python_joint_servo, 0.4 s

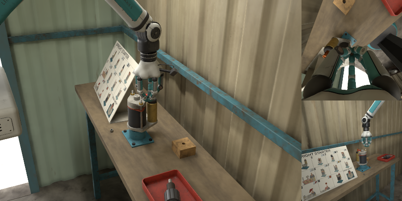R joints -12 43 93 0 44 -150, 632 116 230, 0 0 -100, -95 32 -1, 9, tips 0 -10 147, 10 -3 146, 7 10 147, -8 12 147, -12 -4 147. Torso joints 898. Camera 132 -825 757, 42 78 -45, 88 -47 0
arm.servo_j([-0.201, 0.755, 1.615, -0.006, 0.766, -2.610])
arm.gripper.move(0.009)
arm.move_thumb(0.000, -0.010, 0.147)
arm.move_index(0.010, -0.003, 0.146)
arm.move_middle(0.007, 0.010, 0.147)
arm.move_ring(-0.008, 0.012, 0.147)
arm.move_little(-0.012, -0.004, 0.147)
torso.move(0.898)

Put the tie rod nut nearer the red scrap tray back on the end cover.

arm.servo_j([-0.271, 0.751, 1.624, 0.003, 0.762, -2.905])
arm.gripper.move(0.000)
arm.move_thumb(0.000, 0.002, 0.139)
arm.move_index(-0.006, 0.002, 0.136)
arm.move_middle(-0.005, -0.005, 0.136)
arm.move_ring(0.002, -0.005, 0.136)
arm.move_little(0.005, 0.004, 0.135)
